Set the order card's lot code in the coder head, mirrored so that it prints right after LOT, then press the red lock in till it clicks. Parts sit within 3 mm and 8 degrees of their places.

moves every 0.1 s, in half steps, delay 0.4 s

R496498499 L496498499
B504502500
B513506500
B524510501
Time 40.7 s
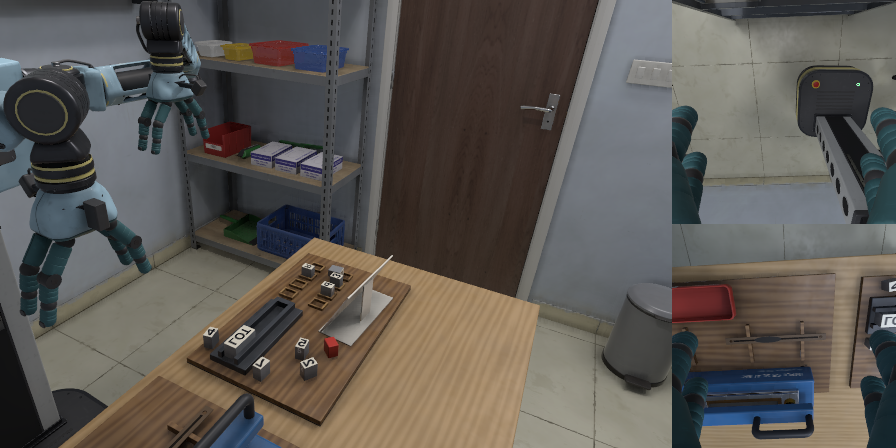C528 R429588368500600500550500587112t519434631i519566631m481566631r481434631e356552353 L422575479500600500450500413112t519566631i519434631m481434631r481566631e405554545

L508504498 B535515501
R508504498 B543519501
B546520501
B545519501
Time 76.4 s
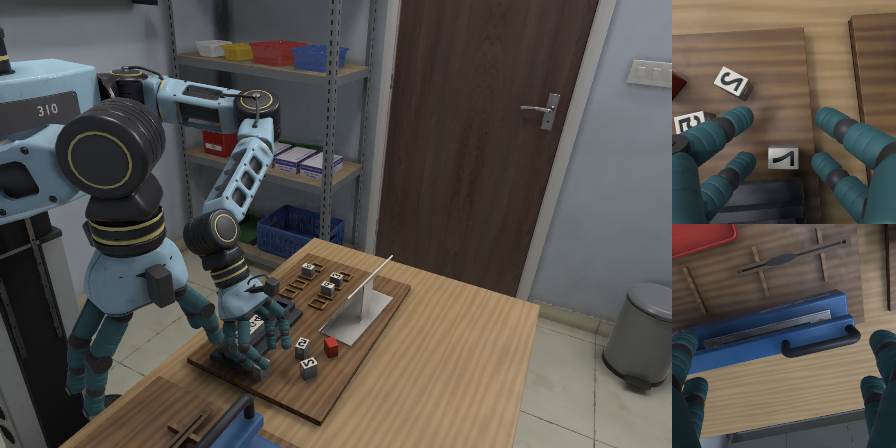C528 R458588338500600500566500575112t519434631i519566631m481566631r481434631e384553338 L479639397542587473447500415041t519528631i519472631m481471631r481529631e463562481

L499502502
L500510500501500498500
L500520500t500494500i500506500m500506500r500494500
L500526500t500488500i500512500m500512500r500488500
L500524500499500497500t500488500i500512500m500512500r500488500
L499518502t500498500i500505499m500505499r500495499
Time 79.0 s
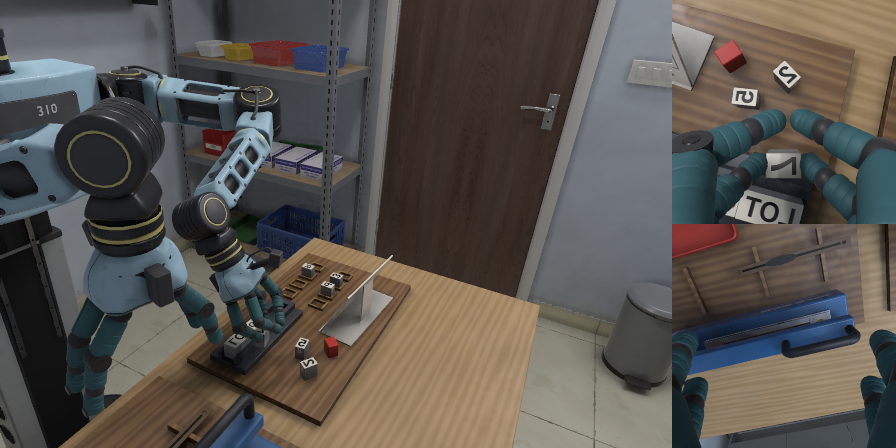C528 R458587338500600500566500575112t519434631i519566631m481566631r481434631e384553338 L479631406550587492486499401002t519512628i519493626m481481630r481519631e464560482

L489506574503400499500e499514504
L490512555503424499500e500500500
L492516541503448499500
L496512521503470499500
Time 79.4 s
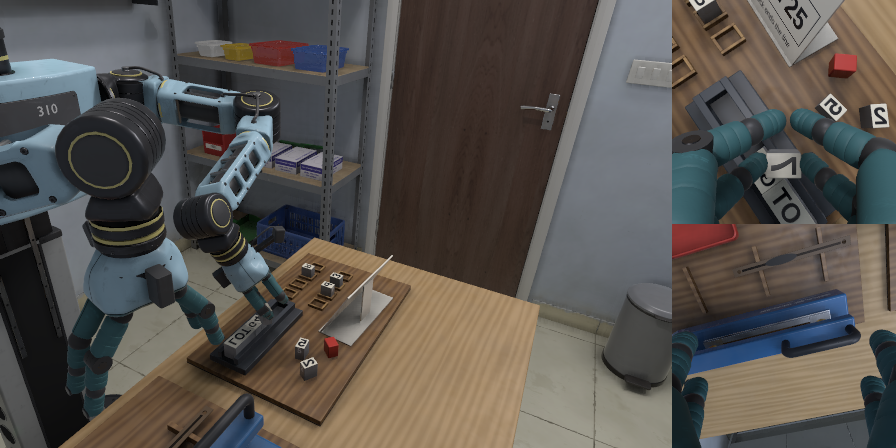C528 R458588338500600500566500575112t519434631i519566631m481566631r481434631e384553338 L479631422542587526553499415002t519512628i519493626m481481630r481518631e463562481

hold
L497502505
L498500503500498500500
hold
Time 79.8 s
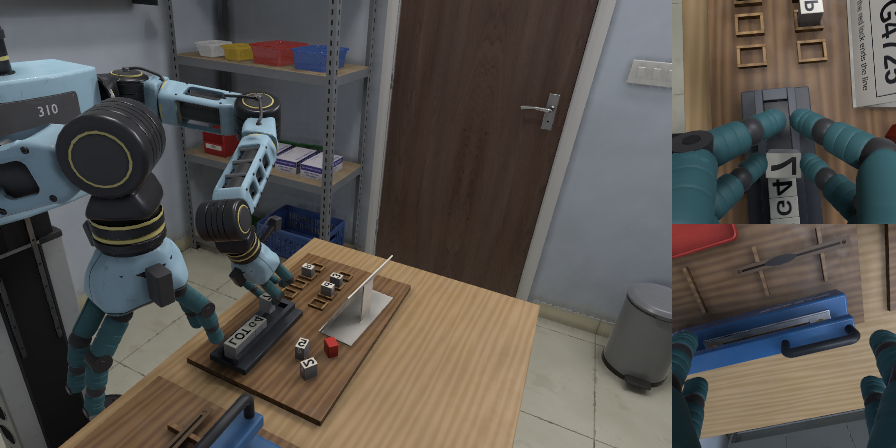C528 R458588338500600500566500575112t519434631i519566631m481566631r481434631e384553338 L477632432526587543586500448002t519512628i519493626m481481630r481518631e463563482

hold
hold
L496508495
L494516491498502499500
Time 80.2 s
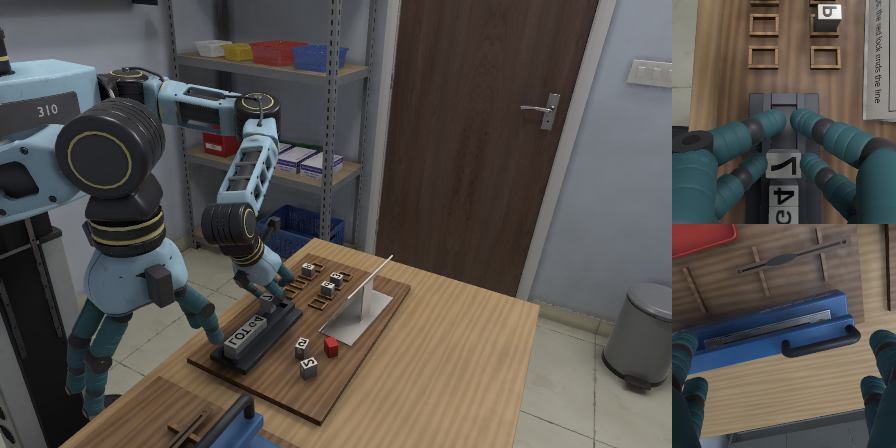C528 R458588338500600500566500575112t519434631i519566631m481566631r481434631e384553338 L477633433523586545589500454002t519512628i519493626m481481630r481518631e463563482

L492520490
L492520490
L493518493
L495516497
L497514498
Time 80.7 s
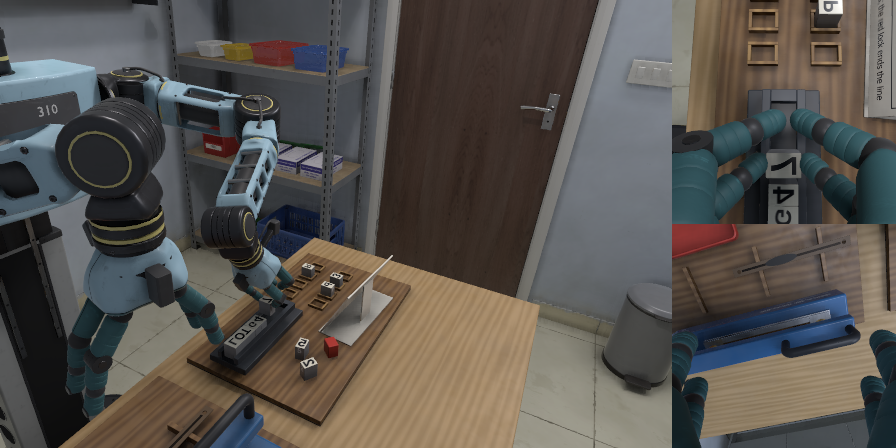C528 R458588338500600500566500575112t519434631i519566631m481566631r481434631e384553338 L476635433523586545589500454002t519512628i519493626m481481630r481518631e463564481

L498512499
hold
hold
hold
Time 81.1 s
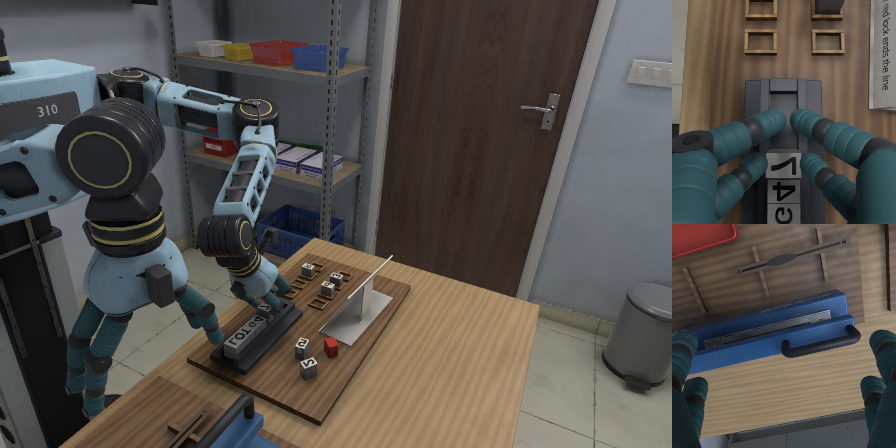C528 R458588338500600500566500575112t519434631i519566631m481566631r481434631e384553338 L476638431523586544589500454002t519512628i519493626m481481630r481518631e463566480

hold
L497502501
L497506498
L495508497
L495508497
L497506498
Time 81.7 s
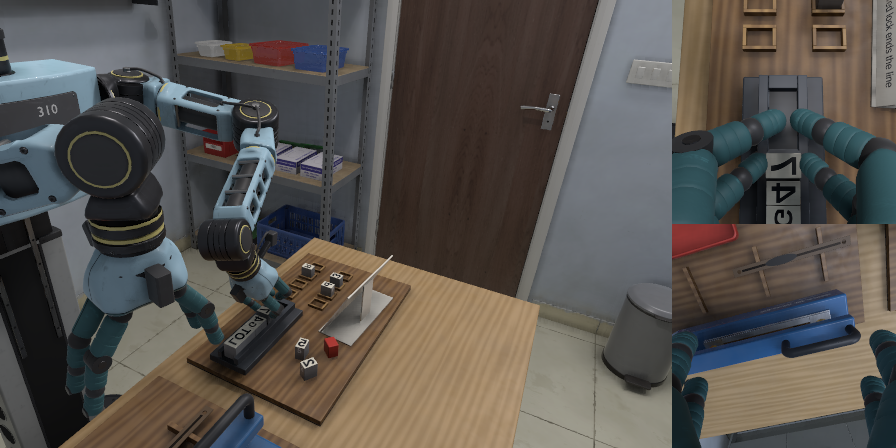C528 R458588338500600500566500575112t519434631i519566631m481566631r481434631e384553338 L475639431524586544589500453002t519512628i519493626m481481630r481518631e463567479

hold
Lt500504501i500495502m500508498r500492497
L497500501t500510503i500487504m500499500r500501500
Lt500514503i500481504m500493500r500507500
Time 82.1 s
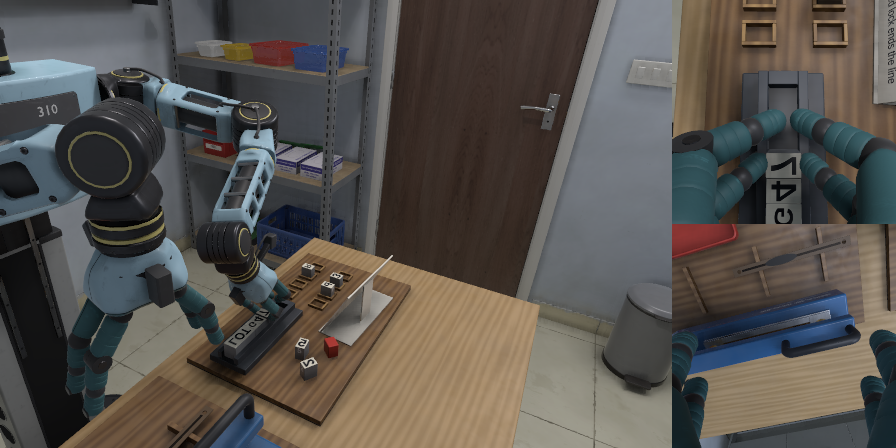C528 R458588338500600500566500575112t519434631i519566631m481566631r481434631e384553338 L475641430524586544589500453002t519512628i519493626m481481630r481518631e462567478

Lt500511502i500484503m500492500r500508500
Lr500507500
Lr500504500
Lm500499500r500501500
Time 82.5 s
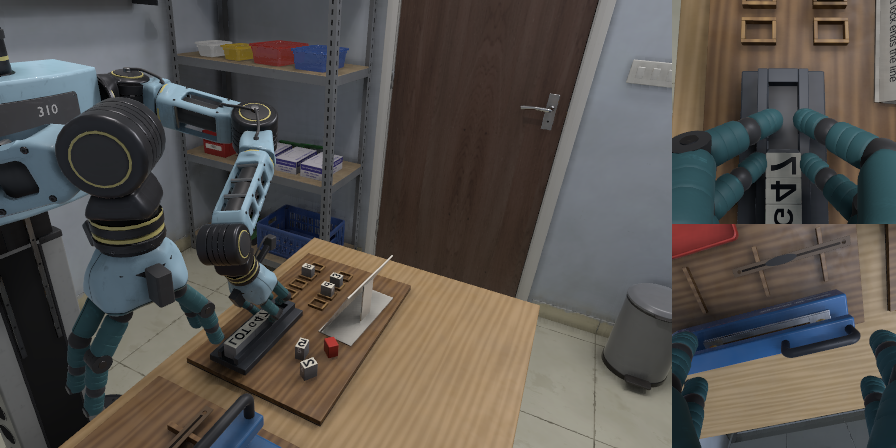C528 R458588338500600500566500575112t519434631i519566631m481566631r481434631e384553338 L475641430524586544589500454010t519516629i519489628m481481631r481519631e462568478

hold
hold
L501476498500504500500t500502500i500498500m500499500r500501500
L506454494500514500500
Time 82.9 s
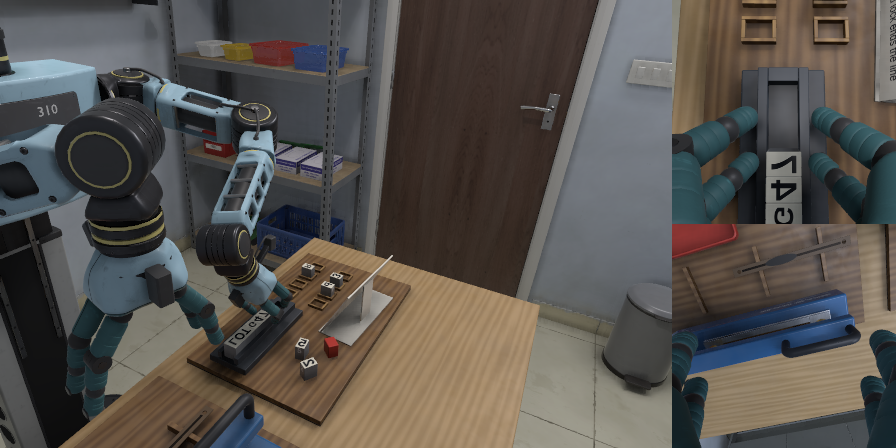C528 R458588338500600500566500575112t519434631i519566631m481566631r481434631e384553338 L475641430524587544589500453036t519526631i519474631m481473631r481527631e462568478

L519440479500544500500
L532440463500578500500r500501500
L542456448500604500500
L549476441500620500500
L550490435500626500500
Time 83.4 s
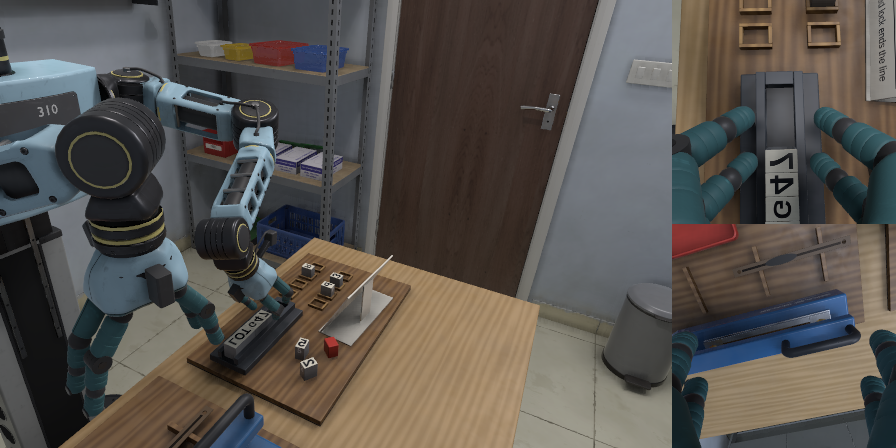C528 R458588338500600500566500575112t519434631i519566631m481566631r481434631e384553338 L476637429526587543586500449039t519528631i519472631m481473631r481527631e463566478

L550496435500630500500
L549498434498630499500e504484541
L546498435498630499500e503488545
L543500435498632499500e501490542
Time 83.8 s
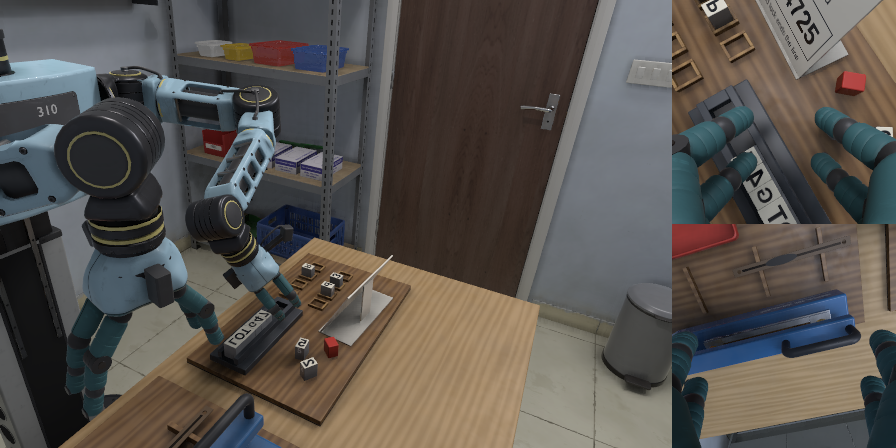C528 R458588338500600500566500575112t519434631i519566631m481566631r481434631e384553338 L483631420544587522545500411040t519528631i519472631m481472631r481528631e463560480

L543502435497630501500
L539516442496618499500
L534532453496598499500
L522544467494568498500
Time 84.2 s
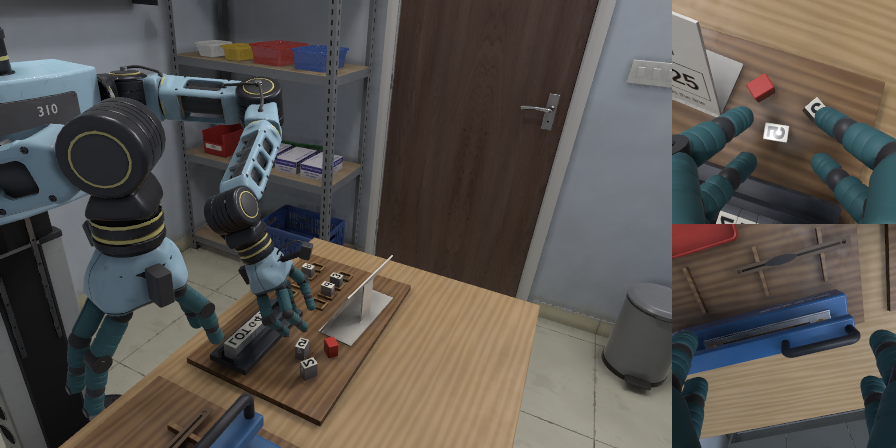C528 R458588338500600500566500575112t519434631i519566631m481566631r481434631e384553338 L491631408547587488473501404040t519528631i519472631m481472631r481528631e464557486

L512546482496540499500
L504534493
hold
L497508501498502499500
